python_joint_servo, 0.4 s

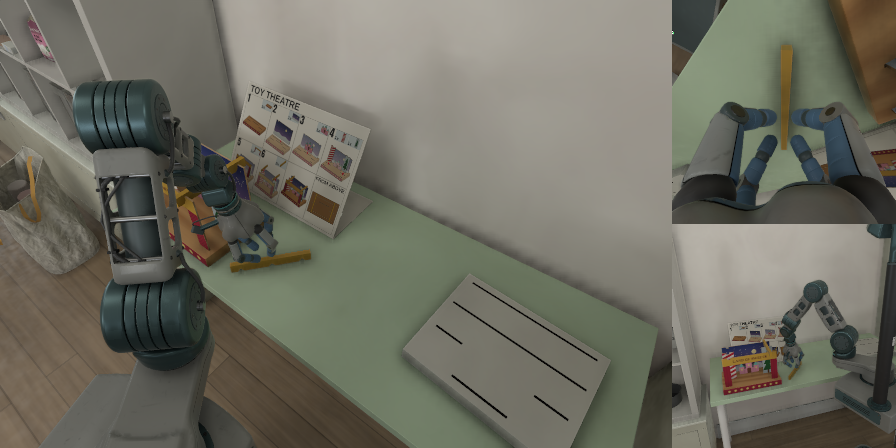R joints -21 -5 26 124 20 26 28, 560 104 69, 17 -26 -95, 96 -18 22, 34, tips 0 -27 157, 27 0 157, 0 27 157, -27 0 157. Torso joints 571. Base. Camera 6 -286 809, 67 23 -71, 33 -94 0
arm.servo_j([-0.358, -0.087, 0.454, 2.160, 0.355, 0.462, 0.484])
arm.gripper.move(0.034)
arm.move_thumb(0.000, -0.027, 0.157)
arm.move_index(0.027, 0.000, 0.157)
arm.move_middle(0.000, 0.027, 0.157)
arm.move_ring(-0.027, 0.000, 0.157)
torso.move(0.571)
base.move(0.000, 0.000, 0.000)

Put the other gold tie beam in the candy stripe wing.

arm.servo_j([-0.353, -0.086, 0.468, 2.157, 0.351, 0.449, 0.481])
arm.move_thumb(0.000, -0.026, 0.157)
